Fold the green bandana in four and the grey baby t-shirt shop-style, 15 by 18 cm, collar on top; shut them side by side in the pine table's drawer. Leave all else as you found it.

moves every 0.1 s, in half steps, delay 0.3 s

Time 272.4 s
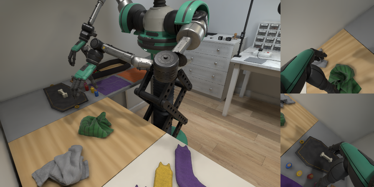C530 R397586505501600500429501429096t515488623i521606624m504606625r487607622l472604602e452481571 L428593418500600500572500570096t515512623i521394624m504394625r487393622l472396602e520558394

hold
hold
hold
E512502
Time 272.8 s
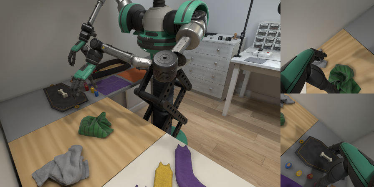C530 R397586506501600500429501429096t515488623i521606624m504606625r487607622l472604602e452481571 L428593418500600500572500570096t515512623i521394624m504394625r487393622l472396602e520558394

E538506
E573511
E606516
E627519
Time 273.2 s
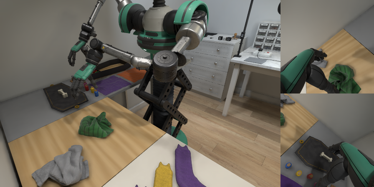C530 R397586506501600500429501429096t515488623i521606624m504606625r487607622l472604602e452481571 L428593419500600500572500570096t515512623i521394624m504394625r487393622l472396602e520558394

E630520
E615518
E583513
hold
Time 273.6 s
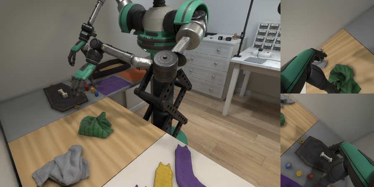C530 R397586506501600500429501429096t515488623i521606624m504606625r487607622l472604602e452481571 L428593418500600500572500570096t515512623i521394624m504394625r487393622l472396602e520558394

hold
hold
hold
hold
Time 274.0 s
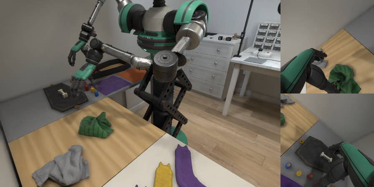C530 R397586506501600500429501429096t515488623i521606624m504606625r487607622l472604602e452481571 L428593418500600500572500570096t515512623i521394624m504394625r487393622l472396602e520558394

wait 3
Li501500500r500508501l500501501
Li502500500m501500500r500538496l502520507
Lm502500500r502563471l505552498
Li502500500r502552451l507562471
Lr502525452l505540452
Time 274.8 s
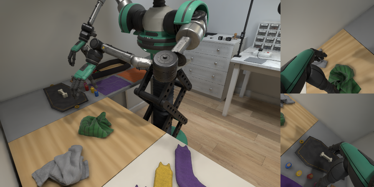C530 R397586506501600500429501429096t515488623i521606624m504606625r487607622l472604602e452481571 L428593418500600500572500570096t515512623i522395624m504394625r487408623l472401605e520558394

Lr501504474
Ll500499483
Ll501500498
Lr500500498l501500498
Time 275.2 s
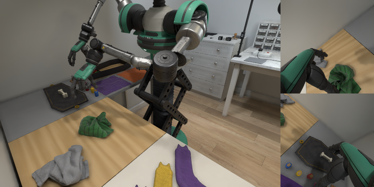C530 R397586506501600500429501429096t515488623i521606624m504606625r487607622l472604602e452481571 L428593418500600500572500570096t515512623i524395624m506394625r490460571l479463569e520558394

Ri501500500r500492501l500499501
Ri502500500m501500500r500462496l502480507 Lr500500499
Rm502500500r502438471l505448498
Rm502500500r502448450l507438471
Ri501500500r503475452l505460452
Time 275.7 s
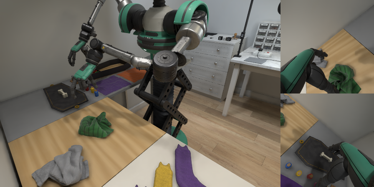C530 R397586506501600500429501429096t515488623i522605624m504606625r487601622l472603603e452481571 L428593418500600500572500570096t515512623i524395624m506394625r490460566l479461560e520558394

hold
Rl500501483
Rl501500498
R504500493t500505501i500491501m500494500r500501499l500501498 L504500499t500495501i500509501m500506500
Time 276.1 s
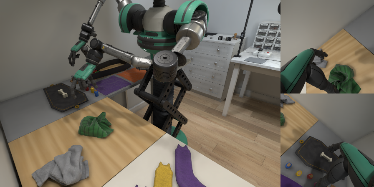C530 R397586506501600500429501429096t515488623i523605624m506606625r490540571l479537569e452481571 L428593418500600500572500570096t515512623i524395624m506394625r490460566l479461560e520558394

R510500482t500511501i500486501m500489500 L511500494500504500500t500489501i500514501m500511500
R518500465500498500500t500511501i500487500m500488500 L523500489500508500500t500489501i500513500m500512500
R527502450500496500500t500513500i500489500m500488500 L531500483500510500500t500487500i500511500m500512500
R534506435500496500500t500512500i500488500m500488500 L538502479500512500500t500488500i500512500m500512500
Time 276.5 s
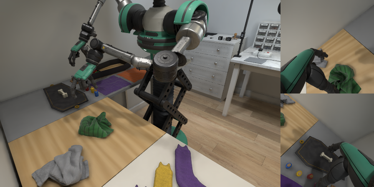C530 R397587505501600500429501429095t515491624i524599625m506603625r490540567l479539561e452481572 L428594418500600500572500570095t515509624i524401625m506397625r490460566l479461560e520558394

R538510425500496500500t500513500i500487500m500488500 L544506476500514500500t500488500i500512500m500512500
R541512419500494500500t500512500i500488500m500488500 L545508474500516500500t500488500i500512500m500512500
R541516422500494500500t500511500i500490500m500488500 L545510474501518499500t500489500i500510500m500512500
R539520423499494501500t500510500i500495500m500489500 L541512476501518499500t500490500i500505500m501510500
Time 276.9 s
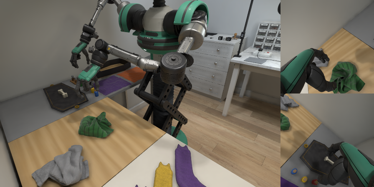C530 R404588492501600500431501427059t515509624i524580625m506585625r490541566l478539560e445493577 L436594414500600500578500563059t515491624i524419625m506416625r490460566l479461560e530559388

R538524425499494501500t500502500i500497500m500495500 L539514477500518500500t500496500i500503500m501505500
R536526429t500503500m500497500 L537516480500516500500t500497500m500503500e554494480
R535528433500496500500t500501500 L534518480500516500500t500501500m500501500
R534530435500496500500t501509498i500495499m500495498r500500498l501500498 L530520481500516500500t500494499i499504499m500504499r500500499l500499499
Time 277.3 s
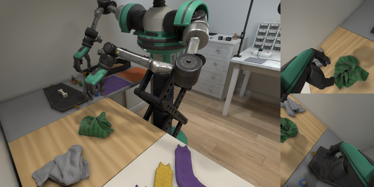C530 R411591478501600500434501425036t515520624i524572625m506572625r490541566l478539560e435506576 L443596410500600500584500554037t515480624i524428625m506428625r490460566l479461560e539559385

R532532436500494500500t500501500i500499500m500499500r500499500l501500500 L528522483500518500500t500498500i500501500m500501500r500499500l500499500
R531534438500494500500t499500500i500501500m500501500 L525522486501518499500t500495499i500502499m500502499
R532536439500494500500t499498501r500500501 L523524486501518499500t500501500i500498500m500499500r500500501
R532536442500494500500 L518526487500516500500
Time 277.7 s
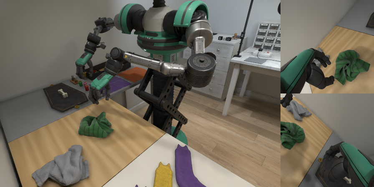C530 R418597464501600500437501423028t516525624i524568625m506568624r490540565l479540559e426546568 L451600405500600500590500543030t515476624i523431625m507431625r490460565l479461559e551559381

R529538445499494501500 L516528490500516500500
R525538449499494501500 L510528493500516500500
R524540450499494501500 L506530494500518500500
R522544455500494500500 L504536496500520500500
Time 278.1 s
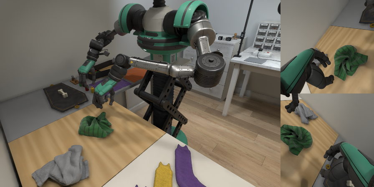C530 R424604452500600500440500420032t515523624i524570625m506570625r490540566l479540560e428565556 L455606403500600500595500532032t515477624i523430625m506430625r490460566l479460560e558558380

R521552456500494500500 L503546494500520500500
R520560457500494500500 L501558496501520501500
R520566460499492501500 L501568496501522501500
R517568466499492501500e515524473 L500570497500520500500e500510506
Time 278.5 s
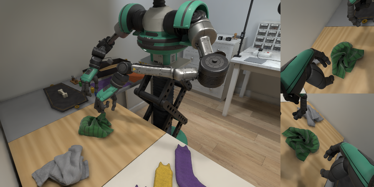C530 R428612443500600500443500418032t515523625i524570625m506570625r490540566l479540560e429572549 L455612402500600500598500520032t515477624i523430625m507430625r490460566l479460560e560559380

R514564472500494500500 L501566499500518500500
R510554476500496500500 L499554499500514500500
R507542484500496500500 L501542499500512500500
R506526491 L501524499
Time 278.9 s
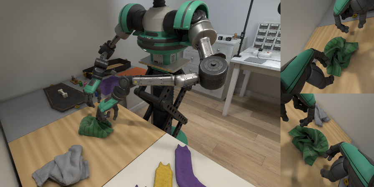C530 R432625435500600500447500415032t515523625i524570625m506570625r490540566l479540560e433579542 L456625401500600500600500506032t515477624i523430625m507430625r490460566l479460560e561561382

L501512501
L500502500
hold
hold
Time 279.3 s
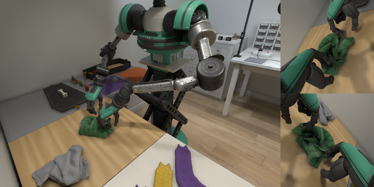C530 R433633432500600501449501414032t515523625i524570625m506570625r490540566l479540560e435582539 L456633401500600500600500499032t515477624i523430625m507430625r490460566l479460560e560563383

hold
R497512503 L500508503
R494524503 L501518504500502500500
R494530506 L501522504
R497524503 L499520501
R499520501 L499518501
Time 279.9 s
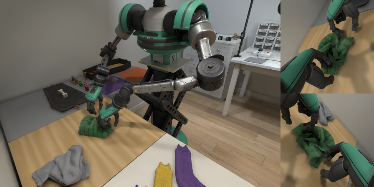C530 R433633432500600500449500414032t515523625i524570625m506570625r490540566l479540560e435582539 L456633401500600500600500500032t515477624i523430625m507430625r490460566l479460560e560564383

R503514497 L499516501
R506510494 L499514499
R507506493 L499512499
R504506493 L497510500
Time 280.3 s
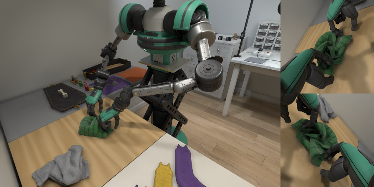C530 R432639433500600500449500414032t515523625i524570625m506570625r490540566l479540560e437583539 L455638402500600500600500499032t515477624i523430625m507430625r490460566l479460560e559565384

R501506496 L497508500
R501506499 L497508500
R501506501 L500508500
R501508501 L500506500
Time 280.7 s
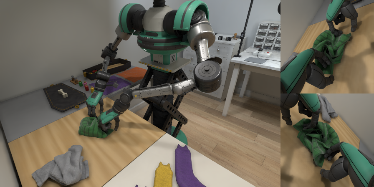C530 R433640432500600500449500414032t515523625i524570625m506570625r490540566l479540560e437584538 L455640402500600500600500499032t515477624i523430625m507430625r490460566l479460560e558566384

R501510501t501500500 L500508500i501499501
Lm500499501
Lt500499501
hold
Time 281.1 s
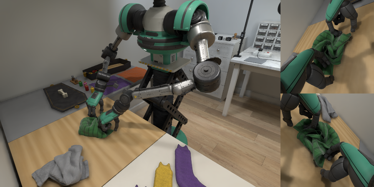C530 R433641431500600500449500414032t514523624i523570625m506570625r490540566l479540560e438584538 L455641402500600500600500499032t515477624i523430625m506430625r490460566l479460560e558567385

Ri501501501
Rt502500500 Li500498501
R503510500500508500500
R504508499500518500500
R507508499501526499500i500502500 L501508499i500497500
R507506499501530499500 Lt500499499
R510506499500530500500t502500500i500503500 L501506499m499499500
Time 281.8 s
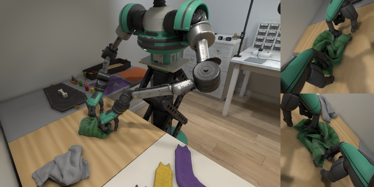C530 R433641431500600500448499415032t514523624i524569626m506570625r490540566l479540560e438585538 L454641402500600500600500499032t515477625i524431626m506430625r490460566l479460560e558567385

R508504497500530500500
R507504499500524500500 Li501497501
R503504500501514499500
Rt501500501 Lm500499500
